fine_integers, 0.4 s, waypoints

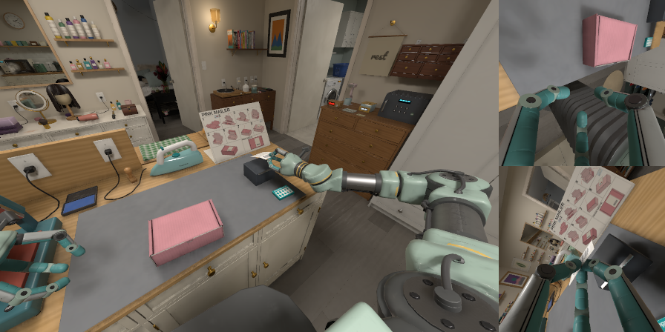R 598 -402 1033, 98 13 -18, -17 -2 -98, 0, tips 0 -9 146, 5 3 147, -6 3 146. L 420 227 1044, 0 -57 -82, 49 -71 50, 44, tips 0 30 147, 26 -15 147, -26 -15 147. Base. Head -27 35. Camera 103 -40 1415, 73 -37 -58, -45 -89 0
59824,-40248,103343,-14053,12323,-10313,0,0,-897,14627,541,311,14652,-625,345,14583,42035,22654,104397,24601,6419,-2037,4400,0,3006,14665,2587,-1478,14652,-2611,-1506,14665,0,0,0,-4722,6110

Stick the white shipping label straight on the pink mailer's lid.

59873,-40256,104280,-14051,12318,-10308,0,0,-142,14257,-462,-290,13985,221,-137,14061,42040,22648,104386,24587,6416,-2044,4463,0,3033,14672,2624,-1488,14662,-2648,-1515,14675,-5,11,1,-4720,6110
